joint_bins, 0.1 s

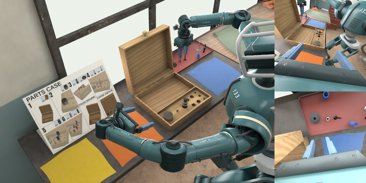R joints 119 57 -114 92 -74 91 -125, 477 -337 922, -1 0 -100, -39 -92 1, 36. L joints 110 50 -124 66 -5 99 -105, 469 245 981, -38 -85 -37, -91 41 0, 110. Torso joints 268. Base. Camera 99 956 1907, 34 -63 -69, -90 -43 -5

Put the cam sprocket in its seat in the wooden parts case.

124 120 124 110 130 124 117 84 128 128 128 128 128 128 128 255 127 128 128 128
